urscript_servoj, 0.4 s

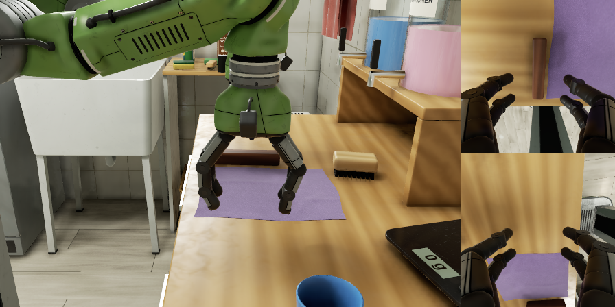R joints 1 -14 65 57 128 137 -50, 494 -208 82, -1 0 -100, -100 7 1, 75, tips 18 -46 147, 18 45 146, -18 45 146, -18 -45 146. L joints -14 -13 64 57 127 138 -129, 485 95 83, -1 0 -100, 0 -100 0, 75, tips 18 46 147, 18 -45 147, -18 -45 147, -18 45 147. Torso joints 813. Base. Camera 477 -707 338, -2 93 -37, 100 2 1
servoj([0.0228, -0.2525, 1.1362, 0.9895, 2.2308, 2.3986, -0.8668]) # right
rq_move(104) # right
set_thumb([0.018, -0.046, 0.147]) # right
set_index([0.018, 0.045, 0.146]) # right
set_middle([-0.018, 0.045, 0.146]) # right
set_ring([-0.018, -0.045, 0.146]) # right
servoj([-0.2480, -0.2274, 1.1129, 0.9950, 2.2221, 2.4139, -2.2432]) # left
rq_move(104) # left
set_thumb([0.018, 0.046, 0.147]) # left
set_index([0.018, -0.045, 0.147]) # left
set_middle([-0.018, -0.045, 0.147]) # left
set_ring([-0.018, 0.045, 0.147]) # left
set_torso([0.813])
set_base([0.000, 0.000, 0.0000])

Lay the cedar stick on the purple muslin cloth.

servoj([0.0119, -0.2367, 1.1147, 0.9843, 2.2536, 2.3593, -0.8993]) # right
set_index([0.018, 0.046, 0.146]) # right
set_middle([-0.018, 0.046, 0.146]) # right
set_ring([-0.018, -0.046, 0.146]) # right
servoj([-0.2430, -0.1989, 1.0786, 0.9893, 2.2446, 2.3811, -2.2247]) # left
set_index([0.018, -0.046, 0.146]) # left
set_middle([-0.018, -0.046, 0.146]) # left
set_ring([-0.018, 0.046, 0.146]) # left
set_base([0.000, 0.000, -0.0001])
